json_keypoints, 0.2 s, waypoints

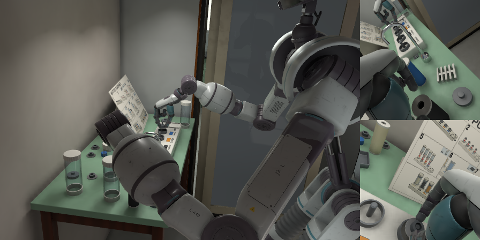R 636 -430 90, 3 0 -100, 100 -1 3, 9, tips 22 36 153, 24 75 155, 9 56 78. L 601 159 114, 0 0 -100, 0 100 0, 30, tips 24 -23 135, 24 -93 137, 9 -54 92. Base. Camera 315 1028 663, 15 -93 -34, -98 -18 6
{"right": {"points": [632.7, -430.1, 209.8, 621.7, -430.0, 89.4, 650.6, -430.3, 90.3], "thumb": [21.7, 36.4, 152.9], "index": [23.8, 75.2, 154.6], "middle": [8.7, 56.3, 78.3]}, "left": {"points": [601.2, 158.8, 234.3, 601.4, 183.9, 114.3, 601.6, 133.5, 114.3], "thumb": [24.1, -22.9, 135.4], "index": [24.0, -93.5, 136.9], "middle": [8.8, -53.9, 92.5]}, "base": [0.0, 0.0, 0.000]}

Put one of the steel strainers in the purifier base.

{"right": {"points": [632.7, -430.1, 198.8, 626.3, -430.2, 78.6, 646.2, -430.3, 79.2], "thumb": [22.5, 49.0, 149.4], "index": [25.5, 62.6, 150.7], "middle": [8.7, 56.3, 78.2]}, "left": {"points": [601.3, 158.7, 234.3, 601.4, 184.1, 114.3, 601.6, 133.3, 114.3], "thumb": [23.4, -22.1, 135.0], "index": [23.8, -93.6, 136.7], "middle": [8.8, -54.4, 91.9]}, "base": [-0.1, -0.2, 0.000]}
